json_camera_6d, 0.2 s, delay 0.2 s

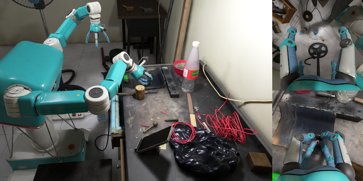R 66 -60 1121, 66 45 60, -26 89 -38, 21, tips 0 -20 123, 19 0 123, 0 15 124, -15 0 124. L -257 -326 1301, 0 81 59, 10 58 -81, 126, tips 0 73 123, 73 0 123, 0 -73 123, -73 0 123. Camera 647, 0 -81 -59
{"right": {"position": [0.066, -0.060, 1.121], "rotation": [0.703, -0.094, -0.705, -0.258, 0.890, -0.376], "gripper": 0.021, "thumb": [0.000, -0.020, 0.123], "index": [0.019, 0.000, 0.123], "middle": [0.000, 0.015, 0.124], "ring": [-0.015, 0.000, 0.124]}, "left": {"position": [-0.257, -0.326, 1.301], "rotation": [0.995, -0.053, 0.079, 0.095, 0.584, -0.806], "gripper": 0.126, "thumb": [0.000, 0.073, 0.123], "index": [0.073, 0.000, 0.123], "middle": [0.000, -0.073, 0.123], "ring": [-0.073, 0.000, 0.123]}}

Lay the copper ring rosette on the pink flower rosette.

{"right": {"position": [0.066, -0.054, 1.126], "rotation": [0.707, -0.089, -0.701, -0.262, 0.888, -0.377], "gripper": 0.018, "thumb": [0.000, -0.020, 0.123], "index": [0.020, 0.000, 0.123], "middle": [0.000, 0.012, 0.123], "ring": [-0.013, 0.000, 0.123]}, "left": {"position": [-0.257, -0.326, 1.301], "rotation": [0.995, -0.053, 0.079, 0.095, 0.585, -0.806], "gripper": 0.126, "thumb": [0.000, 0.073, 0.123], "index": [0.073, 0.000, 0.123], "middle": [0.000, -0.073, 0.123], "ring": [-0.073, 0.000, 0.123]}}
